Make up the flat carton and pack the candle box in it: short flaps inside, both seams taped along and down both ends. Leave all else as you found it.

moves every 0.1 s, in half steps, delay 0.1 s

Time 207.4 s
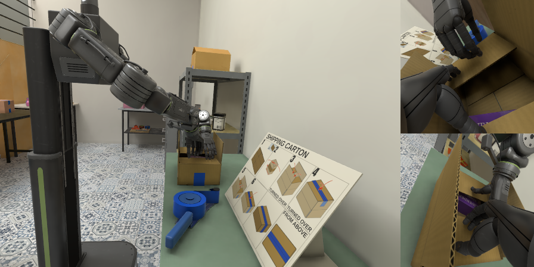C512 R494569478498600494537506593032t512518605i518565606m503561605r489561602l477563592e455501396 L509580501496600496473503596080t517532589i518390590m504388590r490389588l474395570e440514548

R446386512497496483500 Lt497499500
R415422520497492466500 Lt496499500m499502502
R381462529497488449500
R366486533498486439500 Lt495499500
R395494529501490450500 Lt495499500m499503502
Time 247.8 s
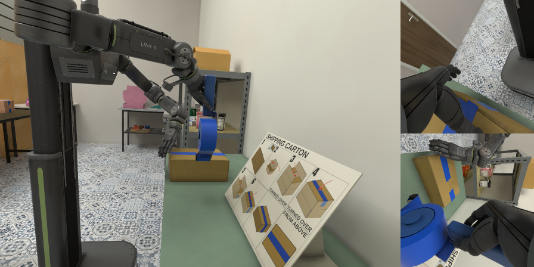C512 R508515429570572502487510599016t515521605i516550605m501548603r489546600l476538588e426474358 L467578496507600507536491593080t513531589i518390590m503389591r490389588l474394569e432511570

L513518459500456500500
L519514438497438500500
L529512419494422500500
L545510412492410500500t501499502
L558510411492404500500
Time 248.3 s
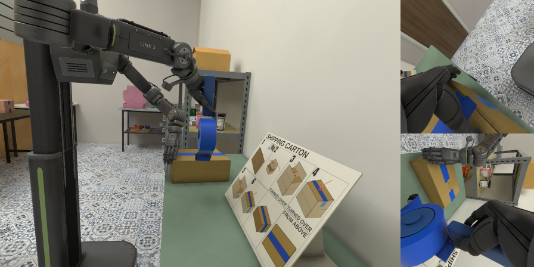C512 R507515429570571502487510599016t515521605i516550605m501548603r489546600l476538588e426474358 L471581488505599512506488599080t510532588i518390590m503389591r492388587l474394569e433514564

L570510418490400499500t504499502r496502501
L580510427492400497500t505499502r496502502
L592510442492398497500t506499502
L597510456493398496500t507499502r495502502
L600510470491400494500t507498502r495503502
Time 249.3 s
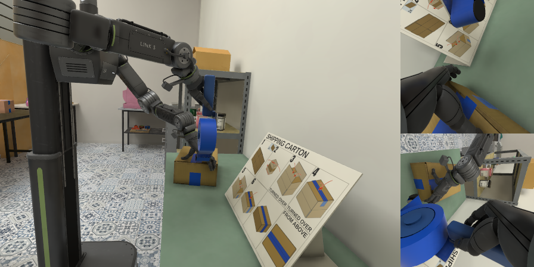C512 R508515429570571502487510599016t515521605i516550605m501548603r489546600l476538588e426474358 L502581468490599508409488539080t512532588i518390590m503389591r489389587l474394569e436520529

L500482497497508492500r497502502e514490523
L496466496496514493500e513490530
L496466496t503497503
Lt498499501r503498499
Lt496501499
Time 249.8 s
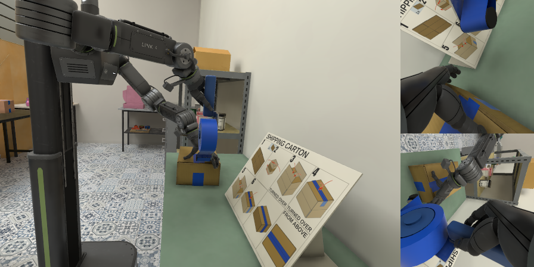C512 R508515429570572502487510599016t515521605i516550605m501548603r489546600l476538588e426474358 L504578467493599507409490540080t518530591i518390590m503389591r486391589l474394569e439517532

Lt495502498r503498498
hold
hold
L497472511
L496448527499500499500
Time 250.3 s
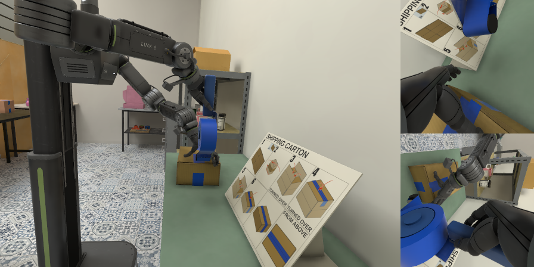C512 R508515429570572502487510599016t515521605i516550605m501548603r489546600l476538588e426474358 L504576467493600507409491540080t513531589i518390590m503389591r489389587l474394569e439517532

L492446565493498499500
R494498509 L491466606489498497500
R490510530503502500500 L488486634486498497500e465504629
R483524557507506501500 L488494649486498497500
R481534576510508501500 L488498651486496497500
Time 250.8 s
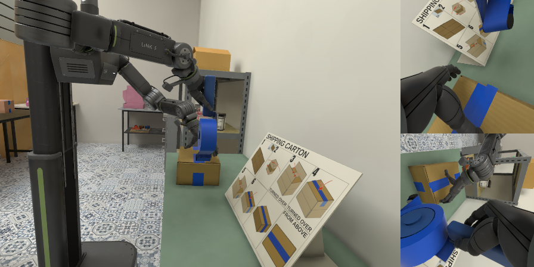C512 R508516430570572502487510599016t515520605i516550605m501548603r489546600l476538588e426474358 L503569480495600502408495540080t513531589i518390590m503389591r489389587l474394569e437518548

R479536581510508501500 L489500644486496497500
R482528561507506501500 L491516615487498499500
R487514535 L492536576
L493556541
L496564518
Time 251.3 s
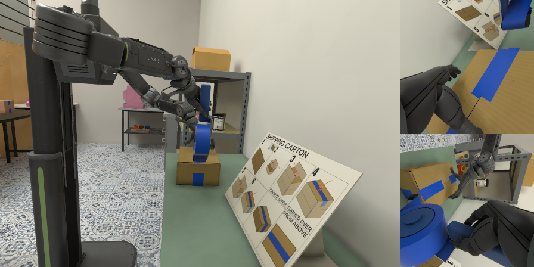C512 R505522443569572503492504600016t515521605i516550605m501548603r489546600l476538588e431480362 L502571505497600493408500539080t513531589i518390590m503389591r489389587l474394569e427517568

L497548506499498499500
L497528503
hold
Lm500503502
Lm499504503
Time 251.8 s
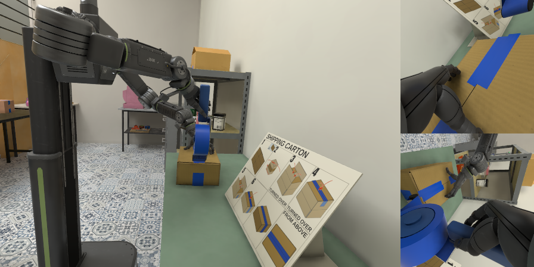C512 R504522443569572503492504600016t515521605i516550605m501548603r489546600l476538588e431481362 L502578507498600491408502538080t512532589i518390590m504387589r489389587l474394569e425519567

hold
Lm499505504
L496512501
R500496503
Lm498506505
hold
Lm498507505
Lt500499501m498507505
Lm498508506
hold
L496512501501500504500m498509506
Re496520504
Re490538507
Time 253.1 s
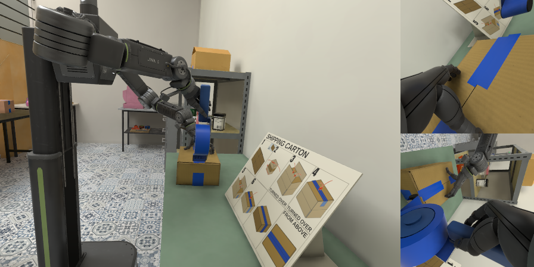C512 R505522443569572503492504600016t515521605i516550605m501548603r489546600l476538588e432481362 L502578507499600491408502538080t513532588i518390590m503387590r489389587l474394569e425519567

Re485560513 Lm499510506
R499498501e482570518
Re479580524
Re478584531 Lm499511506
R499498501e478592540
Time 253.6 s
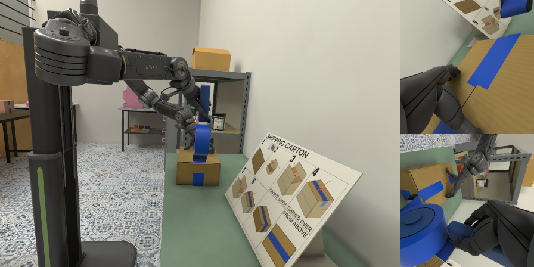C512 R505522443569572503492504600016t515521605i516550605m501548603r489546600l476538588e429492365 L502578507499600491408502539080t513532588i518390590m503388590r489389587l474394569e425518567

Re478594548
Lm499512507
Re490542527 Lt501498502
hold
hold
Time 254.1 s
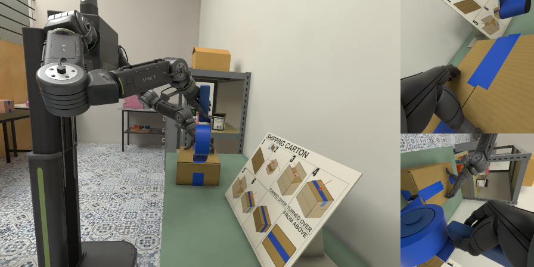C512 R505522443569572503492504600016t515520605i516550605m501548603r489546600l477538588e425507372 L502578507499600491408502539080t513532588i518390590m503388590r489389587l474394569e425518567

Lm499513507
hold
R499500501 Lt500498502
R499528490508500500500 Lm499514507
R498568479521500501500
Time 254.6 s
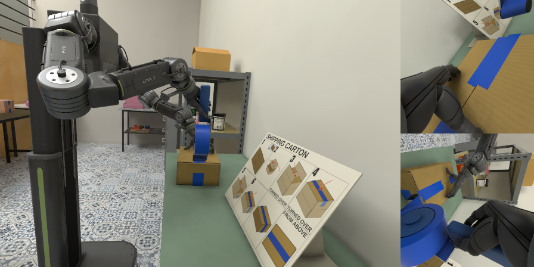C512 R505522443569572503492504600016t515521605i516550605m501548603r489546600l477538588e425508373 L502578507499600491408502539080t513532588i518390590m503388590r489389587l474394569e425518567

R498602467533500501500
R498618462537502500500
R497612472534502500500 Lm499515507
R499596487527504501500 Lt500498503
R499566499527512504500
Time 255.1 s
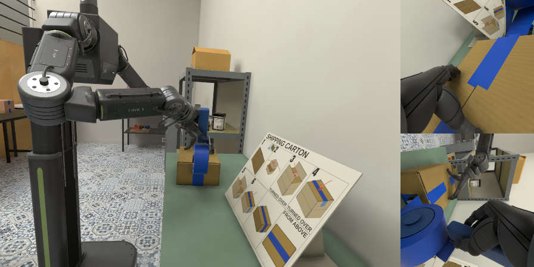C512 R505542438569570519492482598016t515520605i516550605m501547603r489546600l477538588e414512372 L502578507499600491408502539080t513531588i518390590m503388590r489389587l474394569e425518567

R499538504530524507500 Lm499515507
R497514503535534510500 L494514503
R497502503538538513500 L494514503m499516507
R497498503541540513500 Lt500498502
R499496504541540513500i500494497
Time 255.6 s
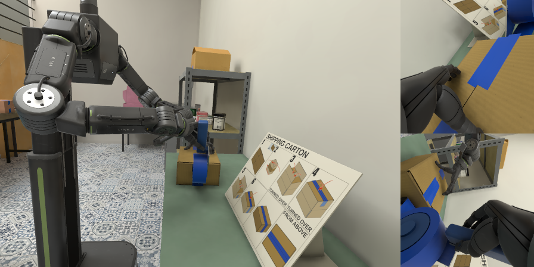C512 R505549438568570522511461592017t511517605i516546604m501546602r489546600l477539588e408519377 L502578507499600492408502539080t513531589i518390590m503388590r489389587l474394569e426518567

R497496506531530508500t503532490i500496498m503490493
R499494507520518506500t506532491i500499500m503491495l504497498
R499494507i500501501m502492495r500497499l503497498 Lm500516508
Rt509533492i500502501m502493496r500496498 Lt500498502m500517508
Ri500496498r501495497l502497499
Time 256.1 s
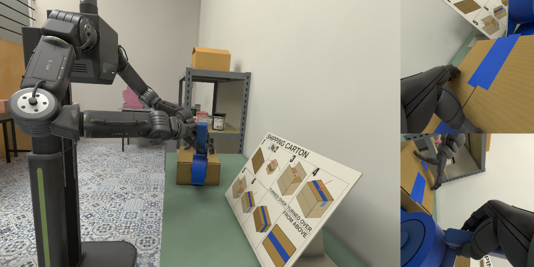C512 R505549437569570520527450583018t507513605i516544603m502544601r489545600l476539588e403521379 L502578507499600492408502539080t513531589i518390590m503388590r489389587l474394569e426518567

hold
R497492514506496500500
R500488523500488497500l503498499 Lt500498502
R503484528496482496500m501492495
R503478525i500498499 Lt500498501m499518508
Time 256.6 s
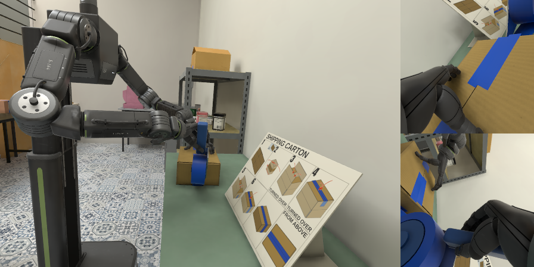C512 R505549438569570521524451584018t508513605i516542602m503544601r489544599l476539589e403521379 L502578507499600492408502539080t513531589i518390590m503388590r489389587l474394569e426518567

R499474518501490499500
R496468513m501492494
R496462510m501491494
R497458508 Lt500497502
R499456510
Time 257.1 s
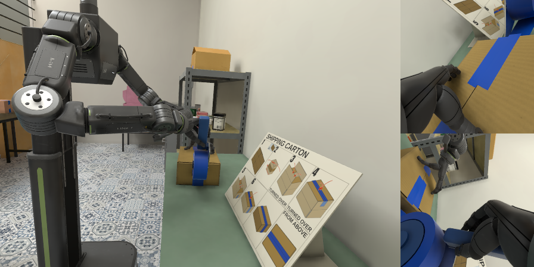C512 R506545439569569522518454587018t508512605i516542602m502544601r489544599l476539589e406519378 L502578507499600491408503539080t513532588i518390590m503389590r489389587l474394569e425518567

R499454510 Lm500518508
R497456511506500500500 Lt500497503
R496458513503500500500 Lm500519508
R494458523493496499500
R489454542469486497500
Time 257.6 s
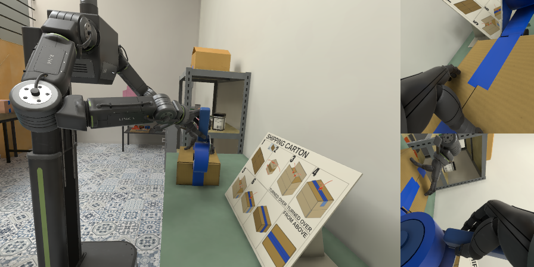C512 R506537440569569522518455587018t509512605i516542602m502544601r489544599l476539589e408517375 L502578507499600491408503539080t513532588i518390590m503389590r489389587l474394569e425518567

R486446562446480495500e561498512
R488436581432480495500e586506535
R492434579438488495500 Lt500497503
R496448555459496496500t503530492i500494497m503489493l503499499
Rt501528492i500492497 Lm499519508
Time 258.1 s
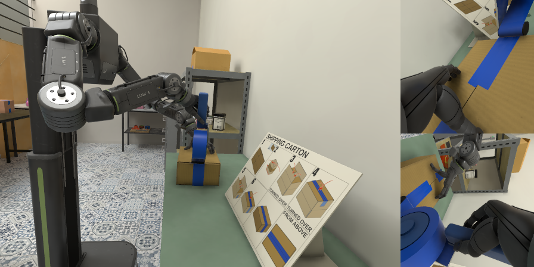C512 R504527452569572503507489599016t515517605i516547604m501545602r489544599l477538588e420517379 L502578507499600491408503538080t513531589i518390590m504390591r489389587l474394569e425518567

Rt495525493i501488495l504499499 Lt499497503
Rt491523493l503498499
Rt490523493l503497498
R500496503500498500500 Lt499497503m499517508
R500494517492480500500l503497498 L490500504
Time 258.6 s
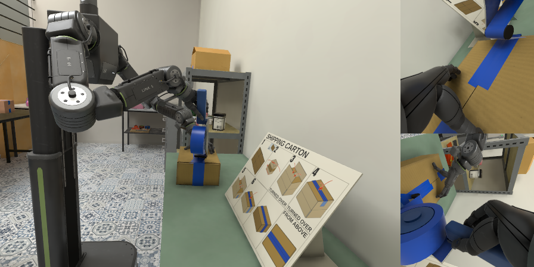C512 R504525453570572499507494600016t517517605i517547604m503544601r490542598l479537587e424517381 L502578507500600491408503538080t513531589i518390590m503391591r489389587l474394569e425518567

R500492534480460497500 L483480506501500504500m500516508
R499492555470458499500 L459472510500500503500m500515507
R496492569465472499500t492525493m501490494r500497498 L427474517497500497500t500499500m500511505
R492494579465490499500r501495497 L390484523494500492500t500502498m500501500e420500567
R490496578466500497500m501491494e577494570 L360496530493502487500m500488495e390500574
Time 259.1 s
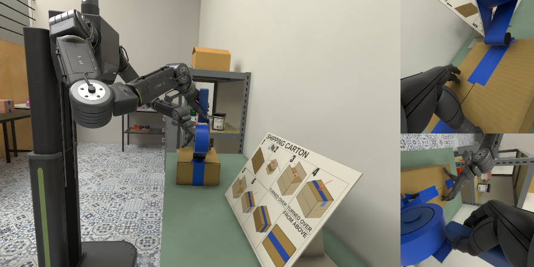C512 R504525462570572502487510599016t517517605i517547604m503544601r489541597l479536587e433514384 L496574508500600491408503538080t512529591i518390590m503405599r489389587l474394569e422518572

R490500572470506499500e571484562 L349508533493502484500t500502498m501485493e377498570
R495502562475506497500e565476551 L352520530494502486500m501487494
R496506550482506499500e553478544 L390534520496502490500
R497506542486506497500e541484535 L434544510m500498498
R496506535e533486530 L472540503
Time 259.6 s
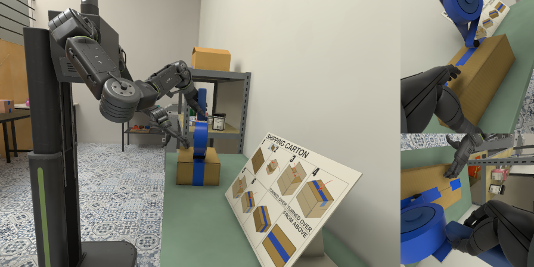C512 R503525475570570487491528596015t517517606i517547604m502544601r490540597l480536587e446512396 L470578514509599487409514539080t513531589i518390590m504390592r489389587l474394569e399518584

R496504533e527488524
R496504535e526484523
R497504542e530480524
R499504550e533476530 Lm500503504
R499502555e536474535 Lm500504504r500501501
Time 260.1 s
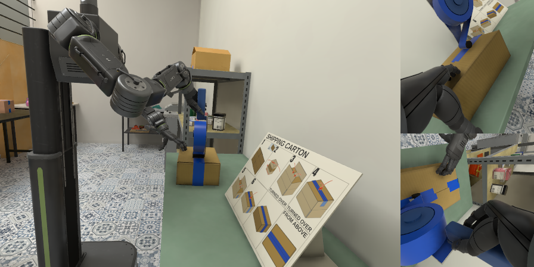C512 R503526482571569484492530595016t517516606i517546603m502543601r490540597l479536587e452509401 L468581515511598486409516539080t513531589i518389589m503387588r489388587l474394569e395520584

R497502557t493526493e536472535 Lm500505504
R497502554m502491494e534470534 Lm500506504
R499502538e526476525 Lr501501501
R499502521 Lm500507505
Li500501501
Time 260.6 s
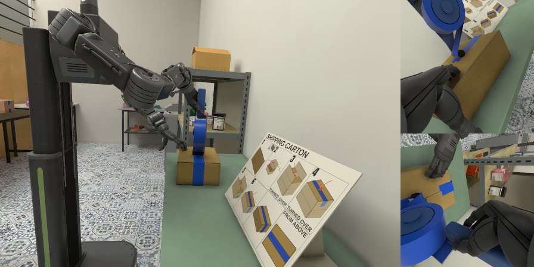C512 R503526492571569484492531595016t516516605i517546603m502543600r490540597l479536587e459503408 L468581515511598486409516539080t512531589i518390589m503386589r490388587l474394569e395520584

Lm500508505r500502501
hold
Lm500509506
R499502504 Lr500501501
R497502514e507496513 Li499501501m500510506
R497502528e514488523
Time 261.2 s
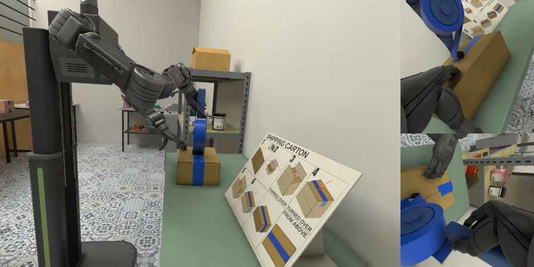C512 R503526493571569484492530595016t516516605i517546603m502543600r490540597l479536587e460502408 L469581514512598486409516539080t512531589i518390590m503387590r490389588l474394569e395520584

R499502541e520482534 Lm500511506
R497502551e519486544
R497502557 Lr500500501
R497502559 Lm501512506
R496502561e516486555
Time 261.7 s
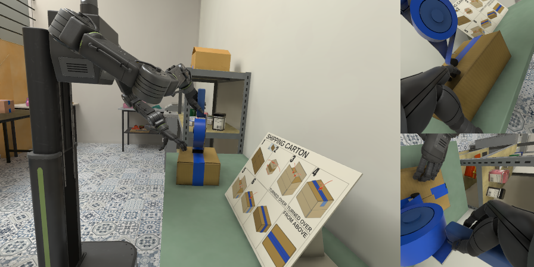C512 R502526502571569484492531595016t516516606i517546603m502543600r490540597l479536587e463500415 L469581514512598486409516539080t512531589i517390590m503387590r489389588l474394569e395520584

R496502561e519478552 Li501500500
R496502561e519474552 Lm500513507
R496502558e516474552 Lr500500499
R496502558e514472554
R496502558e509478554 Lm500514507
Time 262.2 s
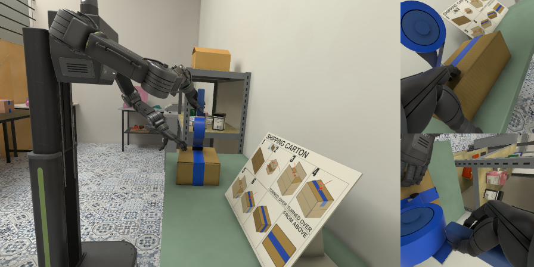C512 R502526514571569483492531595016t516516606i517546603m502543600r490540597l479536587e467496426 L469581514512598486409516539080t512531589i518390590m503388590r490389588l474394569e395520584

R496502561
R496502561
R496502561 Lm500515507
R497502548506500500500
R499500521517500500500
